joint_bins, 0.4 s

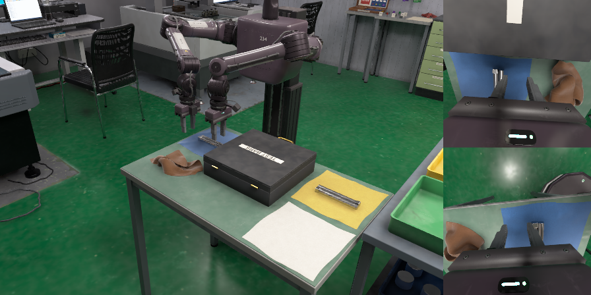R joints 101 24 -114 94 -69 8 71, 487 -93 73, 0 0 -100, -100 1 0, 42. L joints 107 23 -116 95 -69 13 72, 489 90 102, 0 0 -100, 100 0 0, 41. Torso joints 668. Base. Camera 1495 1013 797, -65 -59 -48, -67 74 1

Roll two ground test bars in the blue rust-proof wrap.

115 116 124 109 135 124 122 97 109 117 121 108 140 118 121 95 128 128 128 128
